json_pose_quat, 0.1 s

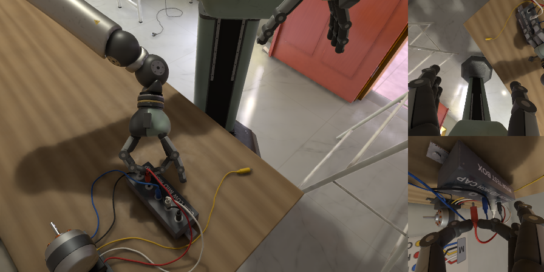R 561 -264 93, 82 -4 -57, 4 100 -1, 6, tips 0 -14 129, 23 77 146, 0 10 131, -23 77 146. L 409 43 346, 0 0 -100, 0 -100 0, 126, tips 0 76 145, 23 -74 147, 0 -74 147, -23 -74 147. Base. Camera 878 -200 634, -61 10 -78, 7 100 7
{"right": {"position": [0.561, -0.264, 0.093], "rotation": [0.462, 0.015, 0.886, -0.012], "gripper": 0.006, "thumb": [0.000, -0.014, 0.129], "index": [0.023, 0.077, 0.146], "middle": [0.000, 0.010, 0.131], "ring": [-0.023, 0.077, 0.146]}, "left": {"position": [0.409, 0.043, 0.346], "rotation": [0.001, -1.000, 0.000, 0.001], "gripper": 0.126, "thumb": [0.000, 0.076, 0.145], "index": [0.023, -0.074, 0.147], "middle": [0.000, -0.074, 0.147], "ring": [-0.023, -0.074, 0.147]}, "base": [0.000, 0.000, 0.000]}

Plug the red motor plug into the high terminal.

{"right": {"position": [0.563, -0.263, 0.093], "gripper": 0.000, "thumb": [0.000, -0.005, 0.123], "index": [0.023, 0.076, 0.145], "middle": [0.000, -0.003, 0.123]}, "left": {"rotation": [0.001, -1.000, 0.000, 0.002]}, "base": [0.000, 0.000, 0.001]}
